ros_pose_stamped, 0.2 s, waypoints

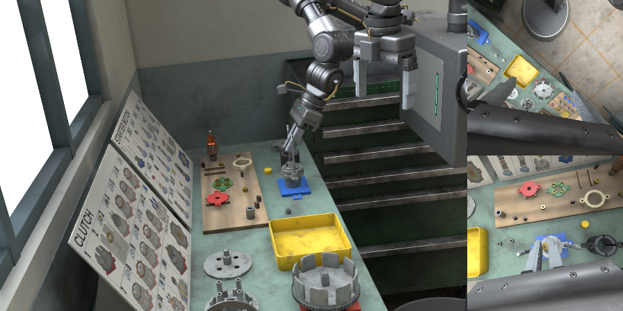R 457 -92 928, 50 3 -87, 7 -100 0, 13. L 319 272 1160, 0 0 -100, -47 88 0, 110. Base. Camera 638 1265 1490, -2 -92 -39, -99 6 -10
right_pose: {position: {x: 0.4568, y: -0.0924, z: 0.9284}, orientation: {x: -0.965, y: -0.035, z: -0.258, w: 0.009}}
right_gripper: {position: 0.0129}
left_pose: {position: {x: 0.3195, y: 0.2715, z: 1.1601}, orientation: {x: 0.243, y: -0.970, z: 0.001, w: 0.001}}
left_gripper: {position: 0.1100}
base: {forward: 0.0000, left: 0.0000, turn_left: 0.000}

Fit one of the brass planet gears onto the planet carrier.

right_pose: {position: {x: 0.4473, y: -0.0877, z: 0.9053}, orientation: {x: -0.966, y: -0.001, z: -0.258, w: 0.000}}
right_gripper: {position: 0.0000}
left_pose: {position: {x: 0.3196, y: 0.2707, z: 1.1601}, orientation: {x: 0.243, y: -0.970, z: 0.001, w: 0.001}}
